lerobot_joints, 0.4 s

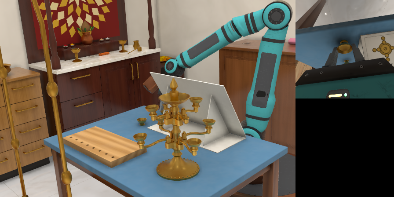R joints 41 -15 137 29 54 -87, 426 -200 32, 35 21 -91, -50 87 0, 44. Base. Camera 1002 1486 642, -27 -92 -29, -95 30 -7
{"j1.pos": 40.7, "j2.pos": -15.4, "j3.pos": 137.1, "j4.pos": 28.7, "j5.pos": 53.6, "j6.pos": -87.1, "grip.pos": 40, "forward.pos": 0.0, "left.pos": 0.0, "turn_left.pos": 0.0}

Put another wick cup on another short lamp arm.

{"j1.pos": 37.2, "j2.pos": -13.9, "j3.pos": 131.2, "j4.pos": 27.3, "j5.pos": 58.4, "j6.pos": -85.1, "grip.pos": 31, "forward.pos": -0.1, "left.pos": 0.0, "turn_left.pos": 0.0}
